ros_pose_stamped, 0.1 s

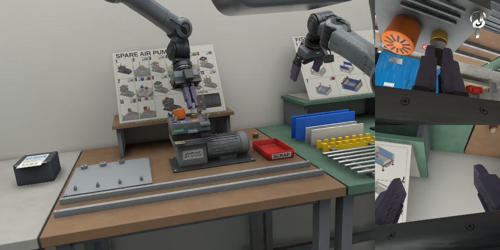R 416 -288 1135, 60 -8 -79, -17 96 -23, 94. L 379 154 1071, -49 -8 -87, 18 -98 0, 10. Base. Camera -669 340 1268, 96 -15 -24, -17 -98 -9
right_pose: {position: {x: 0.4163, y: -0.2878, z: 1.1349}, orientation: {x: -0.119, y: 0.940, z: -0.083, w: 0.310}}
right_gripper: {position: 0.0940}
left_pose: {position: {x: 0.3786, y: 0.1541, z: 1.0708}, orientation: {x: 0.962, y: 0.085, z: -0.258, w: 0.021}}
left_gripper: {position: 0.0102}
base: {forward: 0.0000, left: 0.0000, turn_left: 0.000}

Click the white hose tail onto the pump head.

right_pose: {position: {x: 0.4164, y: -0.2879, z: 1.1350}, orientation: {x: -0.119, y: 0.940, z: -0.083, w: 0.310}}
left_pose: {position: {x: 0.3786, y: 0.1541, z: 1.0675}, orientation: {x: 0.962, y: 0.085, z: -0.258, w: 0.021}}
left_gripper: {position: 0.0000}
base: {forward: 0.0001, left: 0.0000, turn_left: 0.000}
